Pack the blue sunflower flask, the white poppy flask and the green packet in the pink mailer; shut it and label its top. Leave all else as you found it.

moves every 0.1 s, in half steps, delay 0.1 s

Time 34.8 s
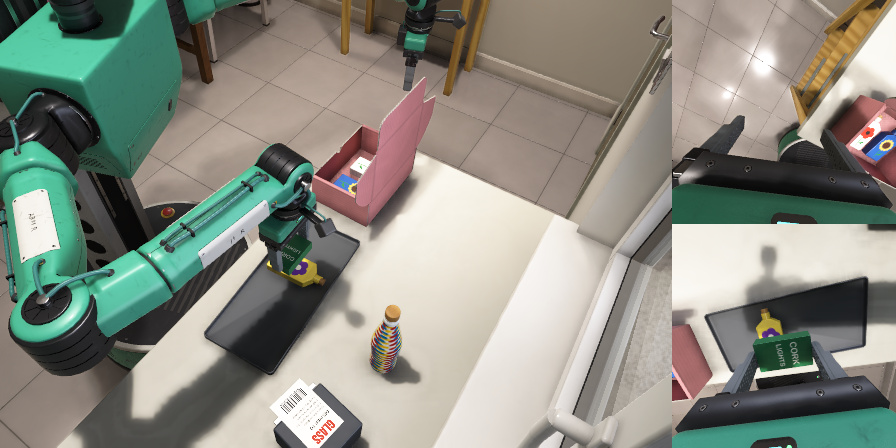C551 R488697400500600500447500415076e430643331 L555693526499600500477500403110e488649590

R528502616500502500500e593488572
R534504615502502500500
R542502613
R551502608500502498500
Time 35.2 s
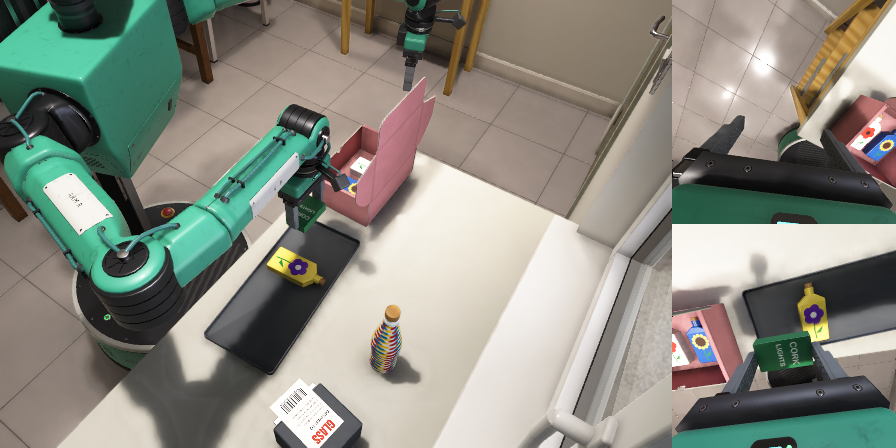C551 R494698422500600500446500416076e444641343 L555693526499600500477500403110e488649590

R557504604500504498500e576500597
R563504600e568502599
R570506595e559504600
R572506589500502498500
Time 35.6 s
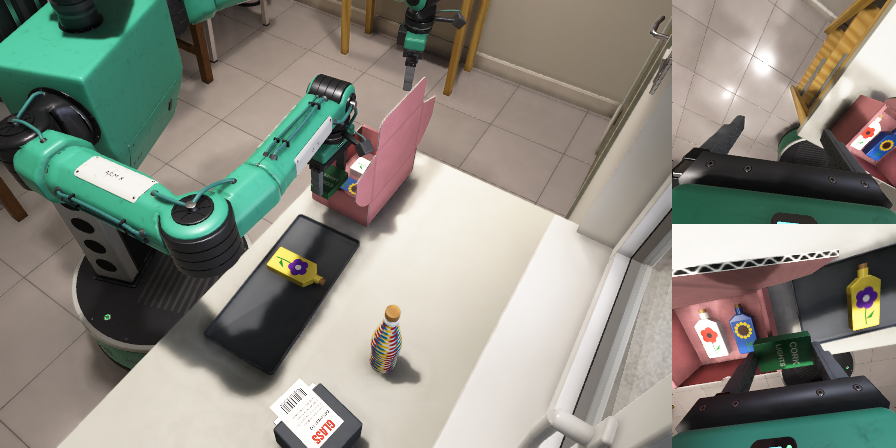C551 R506699445500600500444500417076e461641364 L555693526499600500477499403110e488649590

R569506583
R556504568
R541502549502502498500
R522500524
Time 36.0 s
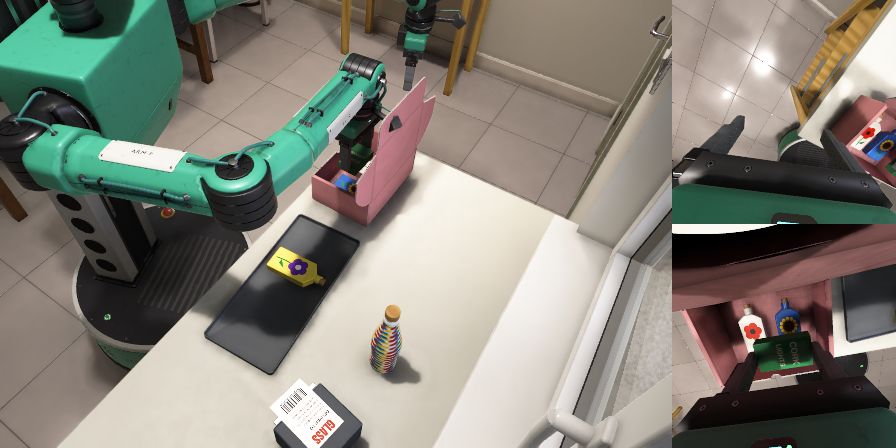C551 R520701463499600500443499418076e470643384 L555693526499600500477499403110e488649590

R508498505
hold
hold
hold
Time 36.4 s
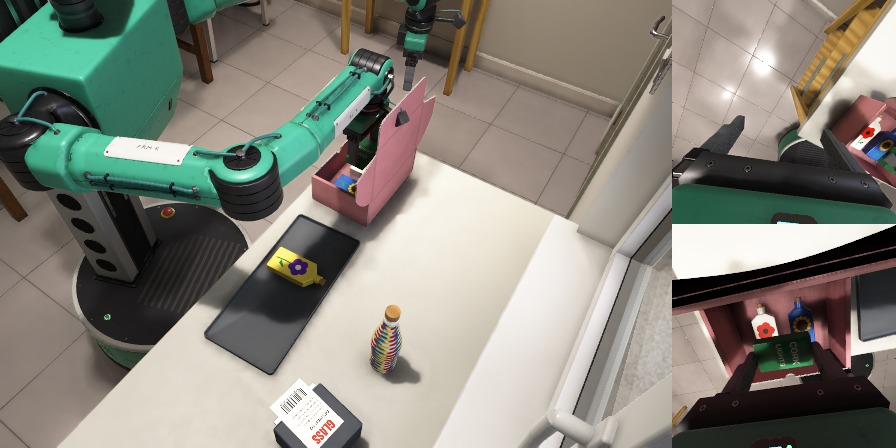C551 R524701466500600500443500418076e472644388 L555693526499600500477500403110e488649590

hold
hold
R496498496
hold
hold
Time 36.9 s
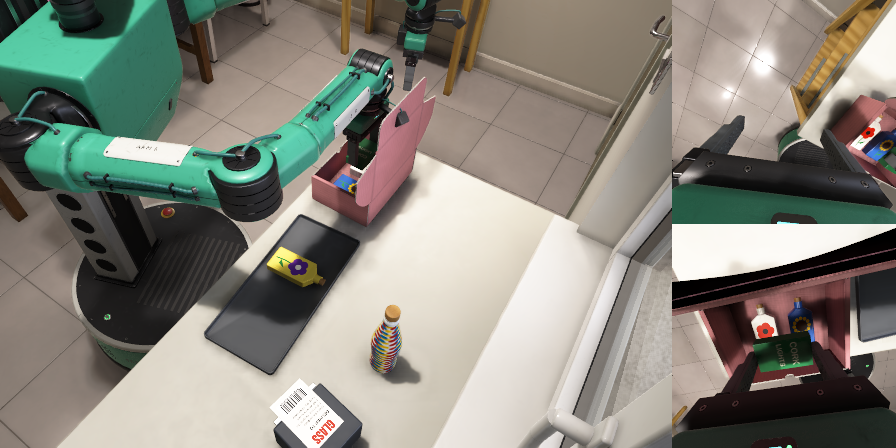C551 R523701466500600500443500418076e472644388 L555693526499600500477499403110e488649590

hold
R498516500500498500500
R500536500e504518506
R498552498500498500500e505524508
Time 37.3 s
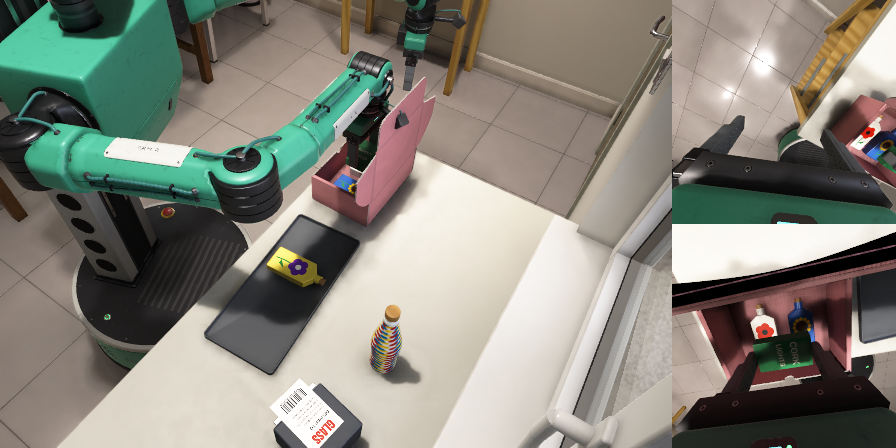C551 R524705466500600500443500418076e472646388 L555693526499600500477499403110e488649590

R498554498
R498546498
R498532498
R496522500
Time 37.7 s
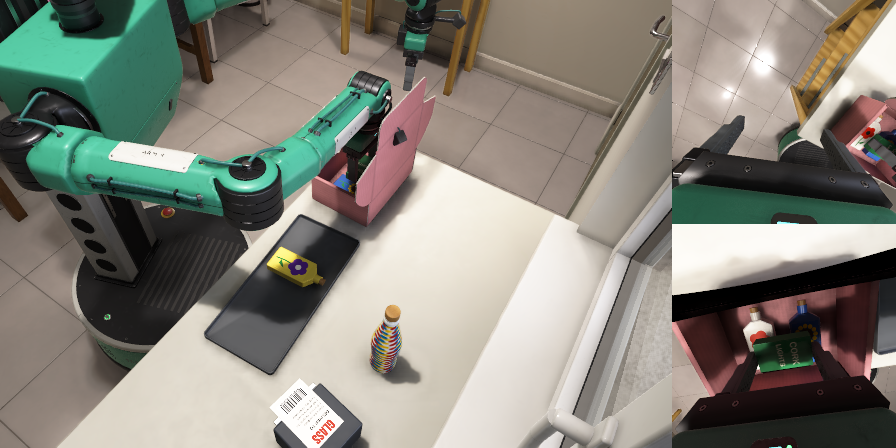C551 R524715466500600500444500417076e472651388 L555693526499600500477499403110e488649590

R496518500
R498510498
R498502498
hold
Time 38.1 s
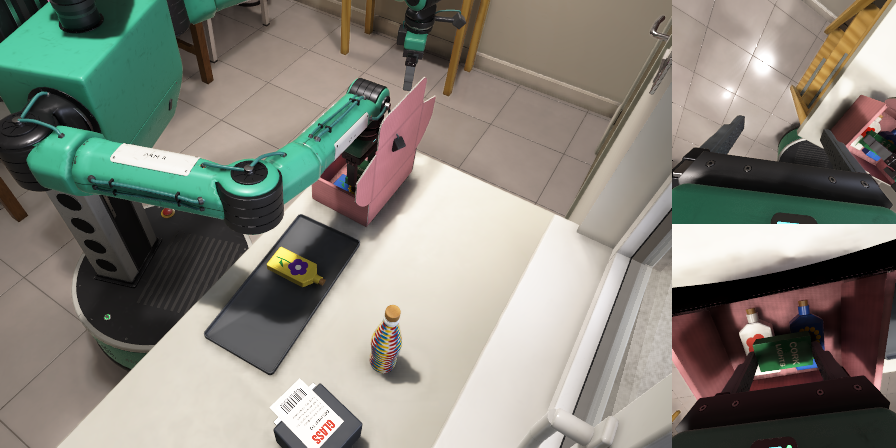C551 R524718466500600500444500417076e472652388 L555693526499600500477499403110e488649590

hold
R498498498500500500511 L498498498500500500460
L498498498500500500460
L496498500500500500460
L496496500500500500460
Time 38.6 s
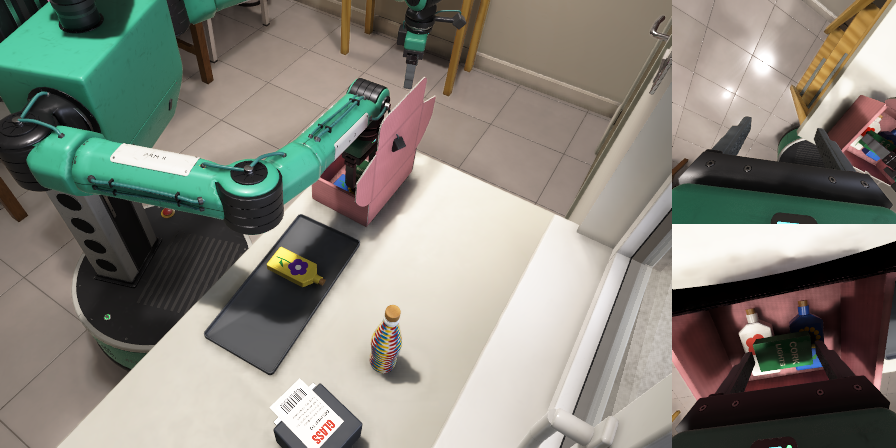C551 R524718466500600500444500417087e472652388 L555693526499600500477499403081e488649590

hold
hold
R498494500 L500496496500504498500
R498474500 L509492485492520495500
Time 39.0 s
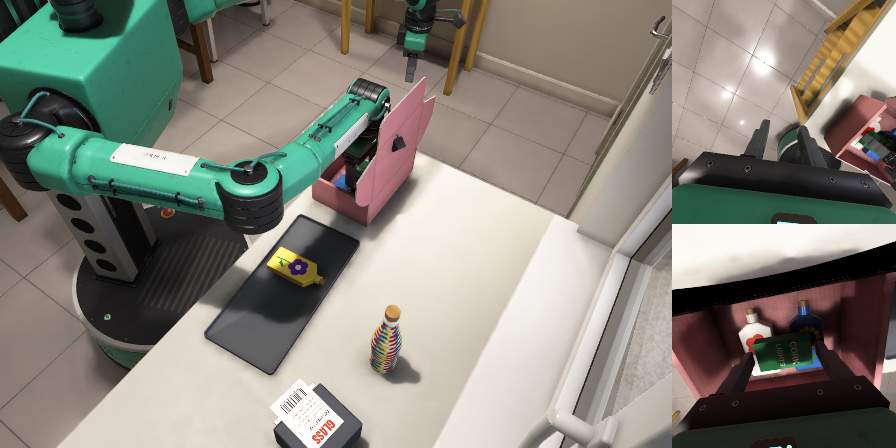C551 R524718466500600500444500417087e472652388 L555693526499600500477499403041e488649590

R498450500500498500500 L518484473482538493500
R498428498500486498500e498462500 L522482467478546493500
R496414496500474496500e494454494 L522480465479548491500
R489412485502462494500e491456481 L520480465479550491500
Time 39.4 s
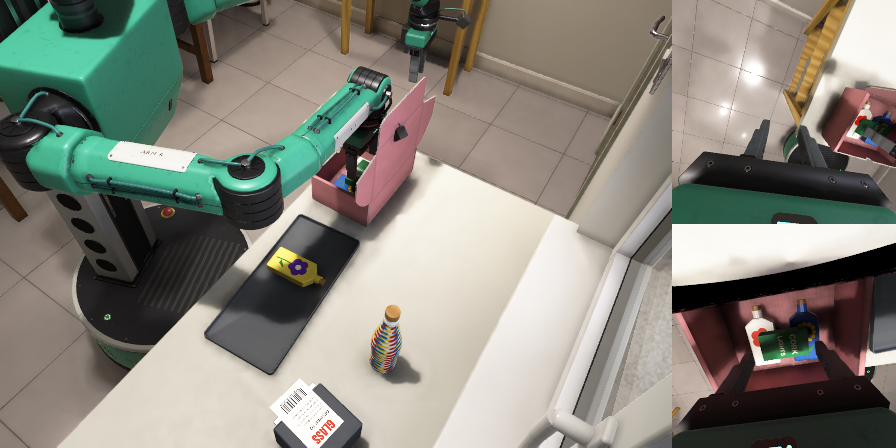C551 R524706466501600500450501414087e472645387 L559690521502599487451490414041e489650589

R482420475502454494500 L520480467479550491500
R472432462503450492500 L520480465478550493500
R463440451503448492500 L520480465478550493500e516506471
R458444443500448494500 L520480465479548491500e516504471
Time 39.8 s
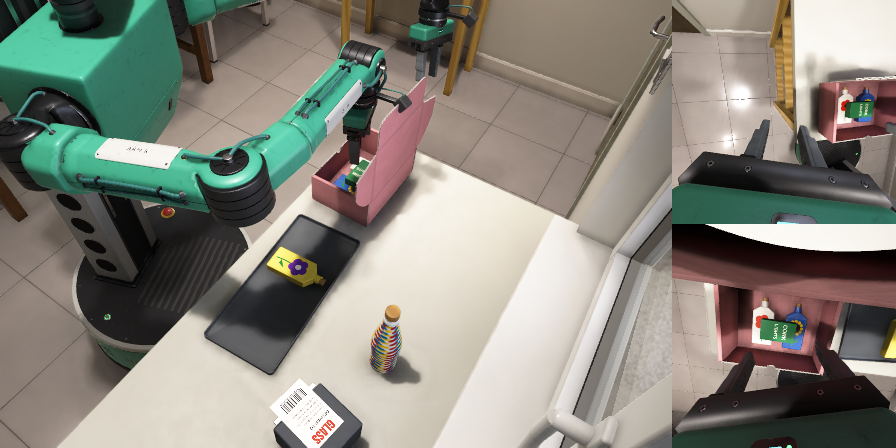C551 R520692461505600503477504403087e468639380 L563687514500596473425482436041e491652586

R454446441500450494500e484484467 L518478467479548491500e518506465
R452446441502450494500e459492429 L516482469479550491500e521508463
R454450437504448494500e455492429 L514484469479550491500
R464450437503448492500e456494435 L510484467479548491500
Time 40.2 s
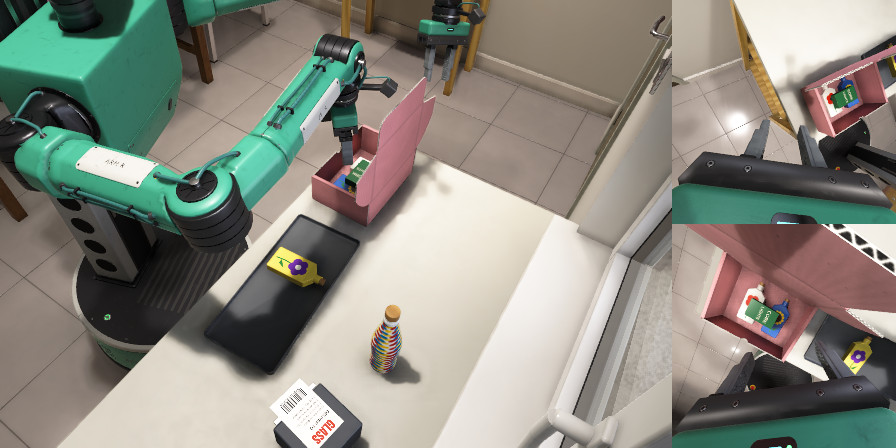C551 R510679447509599507520505402087e458634361 L569683507492590457405480475041e496653577

R476460442500450494500e463504447 L504490466479548491500
R496470444500450494500e471510458 L500496468477550490500
R514480445502450494500e476514466 L496500470476550492500
R534492446502450494500 L490504471478548493500
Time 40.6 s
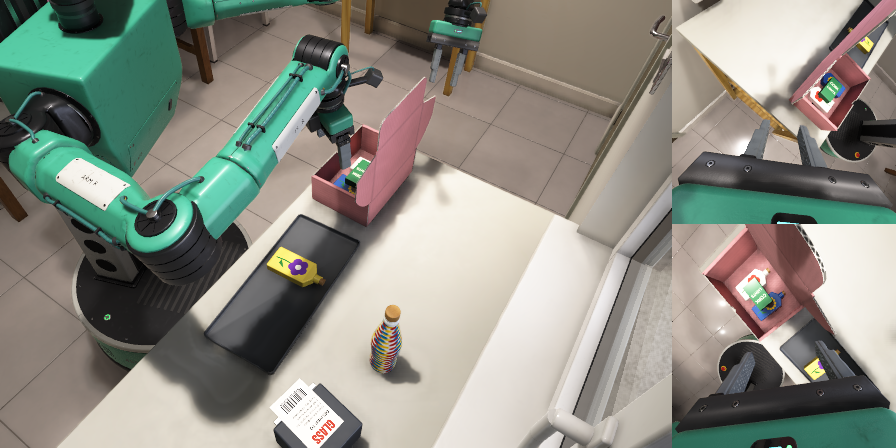C551 R507672436511599512552504414087e452635352 L570681501482584448402484510041e498654571

R550500449501450492500 L486508471479548491500
R551504457500458494500 L482510473479548491500
R540504471500468496500 L480512477480544493500
R521502485500482496500 L485508485488528495500
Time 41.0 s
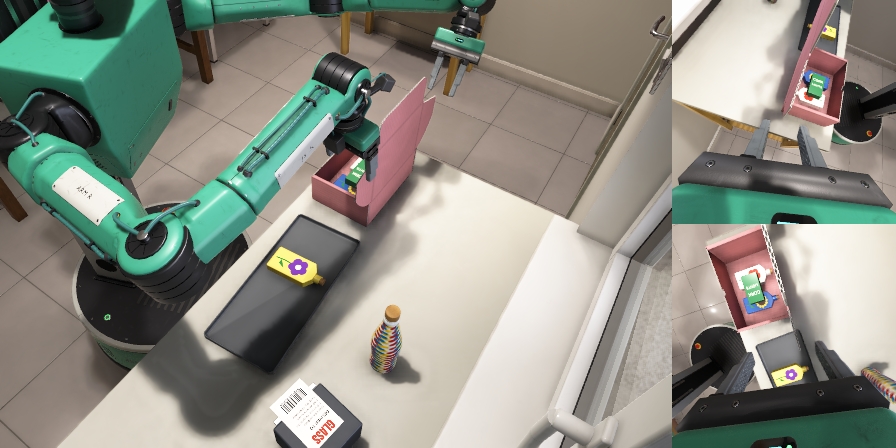C551 R516671426511598517578502438087e450639349 L568683495467576445411494546041e501658561

R506500494
hold
hold
hold
